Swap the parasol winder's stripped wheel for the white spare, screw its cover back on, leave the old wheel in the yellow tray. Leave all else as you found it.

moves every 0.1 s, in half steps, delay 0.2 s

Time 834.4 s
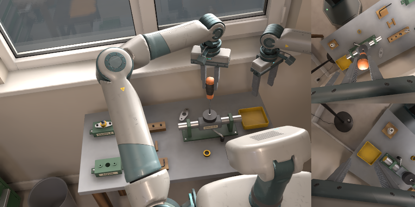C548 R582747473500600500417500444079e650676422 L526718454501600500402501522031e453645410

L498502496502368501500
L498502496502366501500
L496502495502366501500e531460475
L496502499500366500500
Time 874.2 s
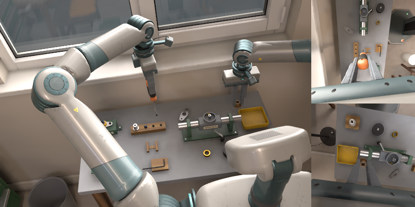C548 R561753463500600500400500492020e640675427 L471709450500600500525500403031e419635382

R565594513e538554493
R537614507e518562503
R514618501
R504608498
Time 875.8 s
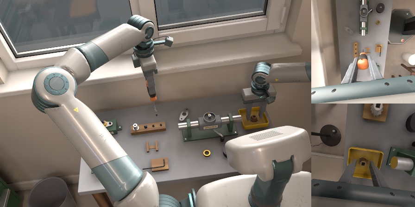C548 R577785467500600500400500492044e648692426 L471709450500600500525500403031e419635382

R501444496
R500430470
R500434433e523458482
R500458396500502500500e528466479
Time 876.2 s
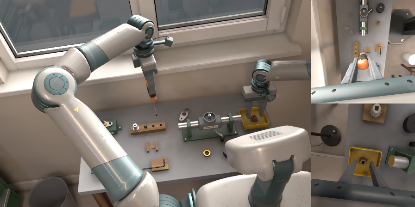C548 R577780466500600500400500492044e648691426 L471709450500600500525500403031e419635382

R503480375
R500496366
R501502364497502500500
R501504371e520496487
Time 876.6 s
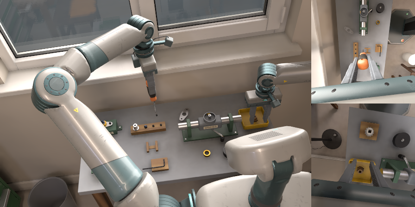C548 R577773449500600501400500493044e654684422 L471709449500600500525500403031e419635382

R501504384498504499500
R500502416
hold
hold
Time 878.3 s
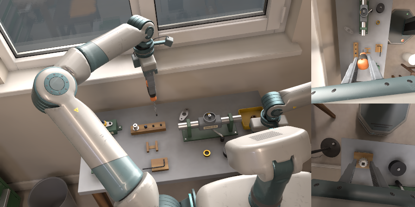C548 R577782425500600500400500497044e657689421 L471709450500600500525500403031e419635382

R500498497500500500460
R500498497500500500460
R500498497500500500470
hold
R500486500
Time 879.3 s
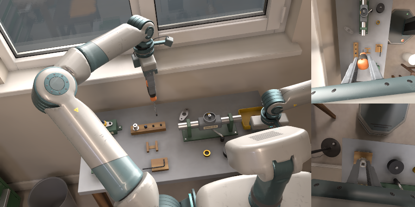C548 R576776425500600500400500497020e657684420 L471709450500600500525500403031e419635382

R426416540
R409434549
R400450555500498500500
R394460559500496503500
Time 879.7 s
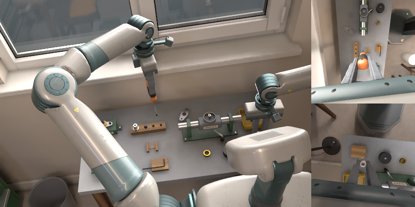C548 R567761431500600500400500496020e647674424 L471709449500600500525500403031e419635382

R394466559e397486535
R393470557
R394478559502498501500
R394490559
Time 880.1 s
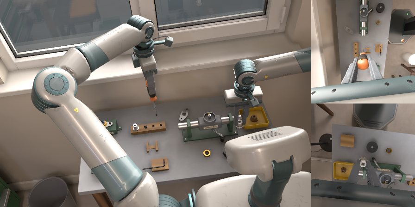C548 R551755440500600499400500494020e634672429 L471709450500600500525500403031e419635382

R403502553
R419508545
R446508530
R471504516
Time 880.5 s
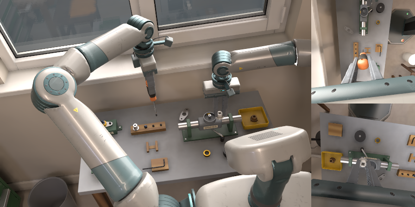C548 R533752450500600499400500494020e616672434 L471709450500600500525500403031e419635382

hold
R500500500
hold
hold
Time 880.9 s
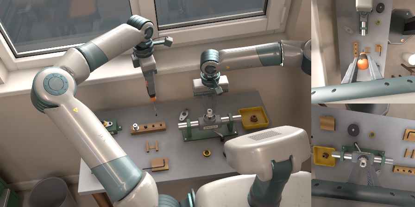C548 R526754454500600500400500494020e608674435 L471709449500600500525500403031e419635382

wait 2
R504504498
R504510498503498500500
R504514498
R504512498
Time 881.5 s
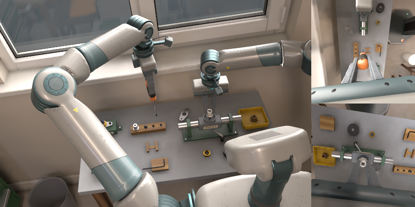C548 R526754454500600500400500494020e608674435 L471709450500600500525500403031e419635382

R501508498500500500500
R501502498
hold
hold
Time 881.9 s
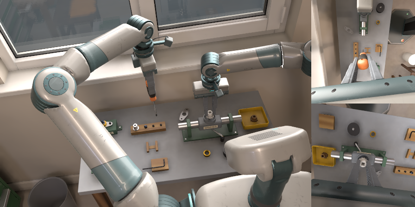C548 R526756454500600501400500493020e608675435 L471709450500600500525500403031e419635382

R501510498e497502500
R502522497
R502526497
R502522497
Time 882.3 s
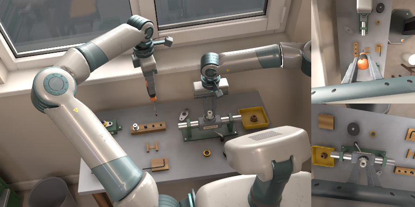C548 R526758454500600500400500493020e608676435 L471709449500600500525500403031e419635382

R501512498
R501506498
hold
hold
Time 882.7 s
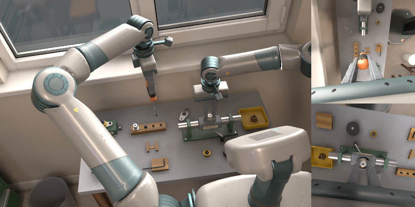C548 R526761454500600500400500493020e608677436 L471709450500600500525500403031e419635382

hold
R501502498500500500540
R501502498500500500540
R501502498500500500540
R501498498500500500522
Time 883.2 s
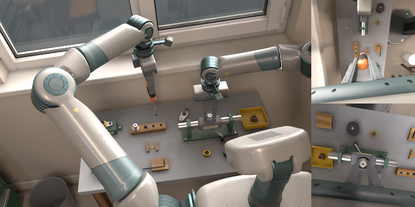C548 R526761454500600500400500493056e607677436 L471709450500600500525500403031e419635382

hold
hold
R505486494
R508468489
R521462468499498502500
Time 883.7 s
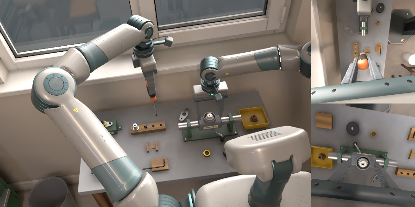C548 R526761454501600500400501493078e607677436 L471709449500600500525500403031e419635382

R538474441
R556494417
R563506405500500500500
R564518403e557492487
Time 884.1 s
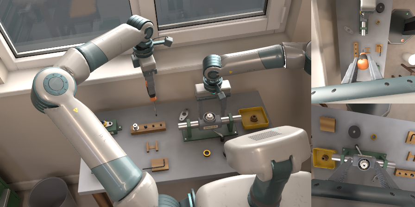C548 R529757450500600500400500492078e611674435 L471709450500600500525500403031e419635382

R560534405
R551558418
R538582439
R524592461
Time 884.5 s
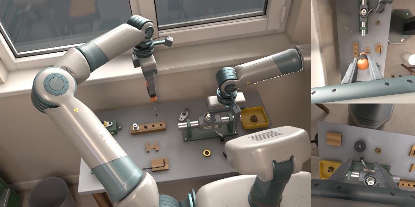C548 R540761432500600501400500492078e624674432 L471709449500600500525500403031e419635382

R513590480
R507570490
R504542495
hold
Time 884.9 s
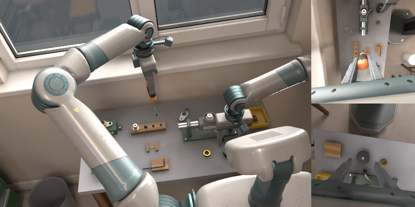C548 R544774426500600500400500492078e625681434 L471709450500600500525500403031e419635382

hold
hold
hold
R500520500
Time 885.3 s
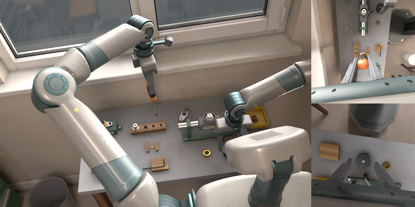C548 R544780425500600500400500492078e624685434 L471709449500600500525500403031e419635382

R498542499e491526506
R498550499
R501542498
R500526497
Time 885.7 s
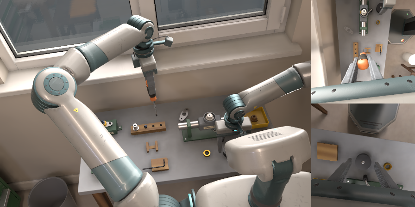C548 R544785426500600500400500492078e623689435 L471709450500600500525500403031e419635382

hold
R501502498
hold
hold
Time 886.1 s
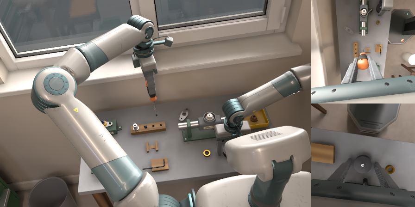C548 R544788426500600500400500492078e623691435 L471709450500600500525500403031e419635382

R501498498500500500494
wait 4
R501498498500500500494
hold
R501498498500500500494
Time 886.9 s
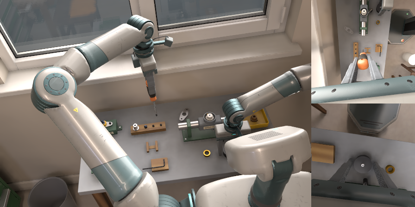C548 R544788426500600500400500492065e623691435 L471709450500600500525500403031e419635382

hold
R501500498500500500494
hold
hold
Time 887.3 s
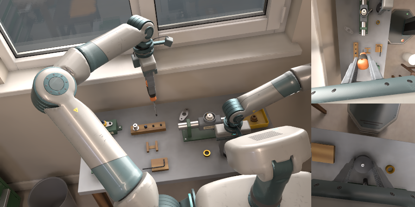C548 R544788426500600500400500492059e623691435 L471709450500600500525500403031e419635382

R501488498
R503468500500500500494
R503438500
R501412498
R500392497e512430487
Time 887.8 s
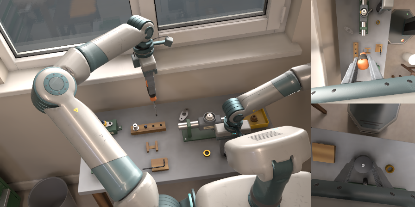C548 R544786426500600500400500492057e623688435 L471709450500600500525500403031e419635382

R500380500e510420483
R493380512
R479390532
R463418557500500500500
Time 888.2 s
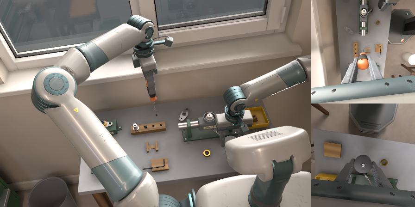C548 R544768426500600500400500492057e625675432 L471709449500600500525500403031e419635382

R448452581
R440480595
R436498600e431516516
R442506592e432518514
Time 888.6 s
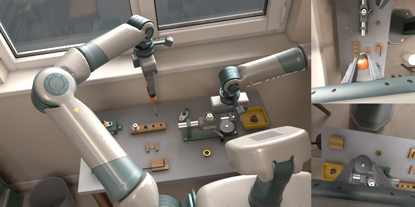C548 R539755434500600499400500492057e622671432 L471709449500600500525500403031e419635382

R453508577
R468506553
R483502530
hold
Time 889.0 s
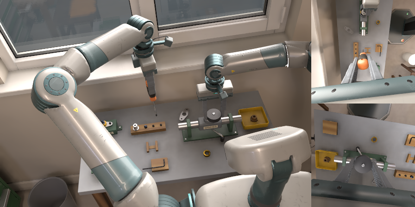C548 R528755450500600499400500492057e611674435 L471709450500600500525500403031e419635382

hold
hold
hold
R502514497
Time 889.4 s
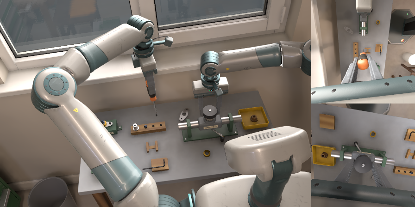C548 R526756454500600500400500492057e608674435 L471709449500600500525500403031e419635382

R502528497
R502532497
R501526498502500501500
R501518498
R501516498
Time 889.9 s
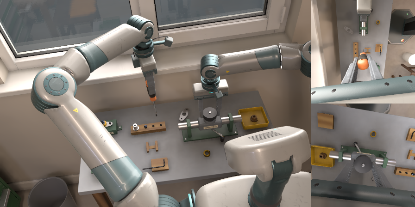C548 R526760454500600500400500492057e608677436 L471709450500600500525500403031e419635382

hold
hold
hold
R502504497500500500520
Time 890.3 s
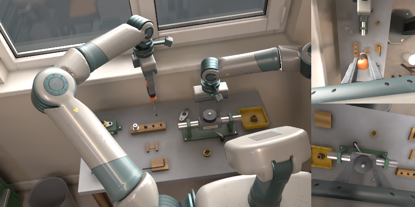C548 R526762454500600501400500492057e608678436 L471709449500600500525500403031e419635382

hold
hold
hold
R501492498
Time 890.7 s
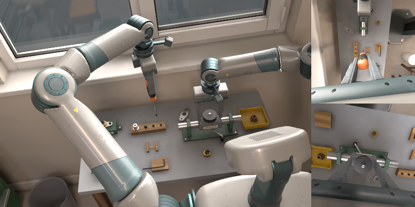C548 R526763454500600500400500492077e608679436 L471709450500600500525500403031e419635382

R501470498
R507446500500498500500 L507498498
R530428507500492500500 L530498500
R557424517500486500500 L559500501
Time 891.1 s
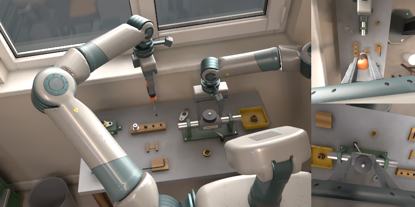C548 R526759454500600500400500492077e608677436 L471709450500600500525500403031e419635382

R588444526500478500500e576480484 L591502505
R609466534500472500500e590492482 L612502506
R621482538500468500500e594502480 L621504508
R624488537498468499500e594508477 L624504507
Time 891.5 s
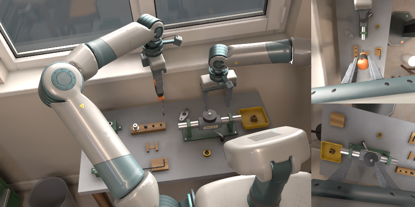C548 R538749458500600501402500481077e619672433 L483710451500600500525500403031e427633387

R624490537498468499500 L622504506
R621490538500468500500 L622504506e598492545
R623492539500468500500 L621504508e601494542
R621492538501468498500 L617504507
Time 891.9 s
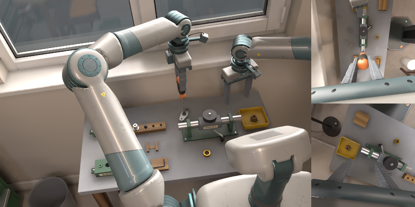C548 R559748465499600500407499462077e636674429 L504711452500600500525500403031e442631395

R611492535501470498500 L604502505
R593492529501474498500 L585502503
R560494517 L553502502
R527494507500492497500
